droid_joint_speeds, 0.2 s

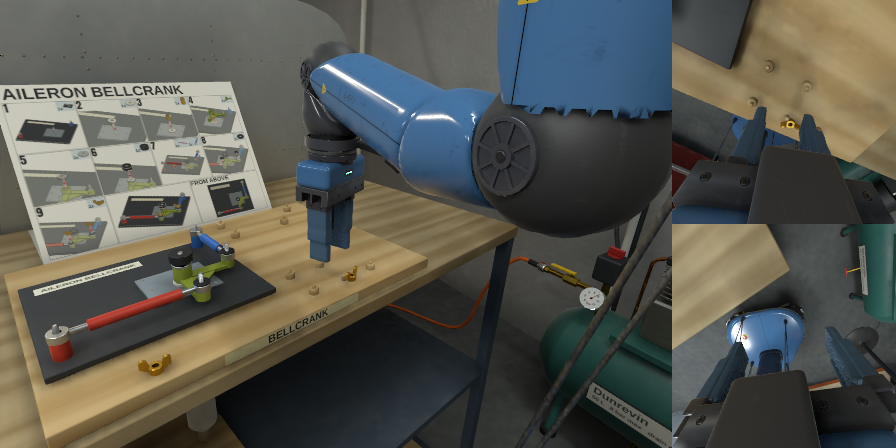R joints -3 -1 114 0 -113 4, 417 -195 132, 0 0 -100, 0 -100 0, 94. L joints 4 -9 111 0 -102 34, 375 237 72, 0 1 -100, 61 -79 -1, 42. Torso joints 815. Camera -108 415 308, 87 -33 -37, -35 -94 2

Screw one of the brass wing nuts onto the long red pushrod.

[0.00, 0.00, 0.00, 0.00, 0.00, 0.00, 0.00, -0.38, -0.17, 0.06, 0.00, 0.14, 0.38, 0.56, 0.000]
